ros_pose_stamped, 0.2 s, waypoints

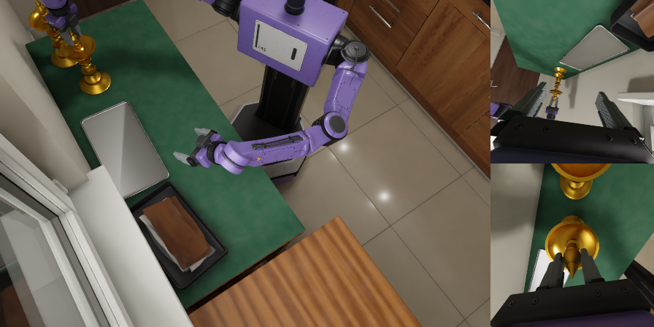R 471 -625 262, 0 1 -100, -100 -4 0, 33. L 610 -63 259, -8 -81 -58, 100 -9 -1, 93. Base. Camera 1030 296 1335, -38 -15 -91, -49 87 7
right_pose: {position: {x: 0.4713, y: -0.6254, z: 0.2623}, orientation: {x: -0.720, y: 0.694, z: 0.002, w: 0.002}}
right_gripper: {position: 0.0333}
left_pose: {position: {x: 0.6098, y: -0.0627, z: 0.2591}, orientation: {x: 0.655, y: 0.600, z: -0.341, w: 0.308}}
left_gripper: {position: 0.0933}
base: {forward: 0.0000, left: 0.0000, turn_left: 0.000}

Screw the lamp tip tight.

right_pose: {position: {x: 0.4713, y: -0.6255, z: 0.2607}, orientation: {x: -0.722, y: 0.691, z: 0.002, w: 0.002}}
right_gripper: {position: 0.0236}
left_pose: {position: {x: 0.6101, y: -0.0630, z: 0.2588}, orientation: {x: 0.654, y: 0.602, z: -0.339, w: 0.309}}
base: {forward: 0.0000, left: 0.0000, turn_left: 0.001}
